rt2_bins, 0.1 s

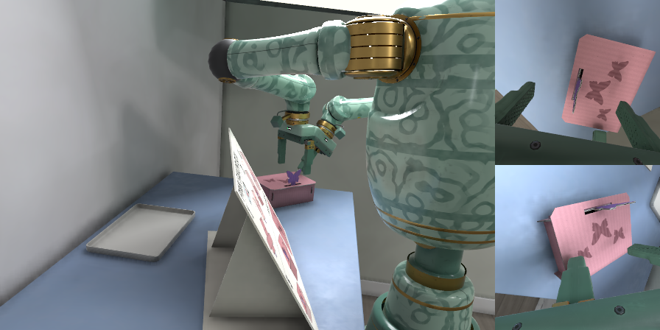R 470 34 92, -2 58 -81, -2 81 58, 0. L 412 114 125, -2 0 -100, 100 1 -2, 110. Base. Camera -517 836 467, 82 -50 -29, -51 -86 5

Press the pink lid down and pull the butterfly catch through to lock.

0 125 117 136 128 128 128 255 125 140 136 128 128 128 0 128 128 128
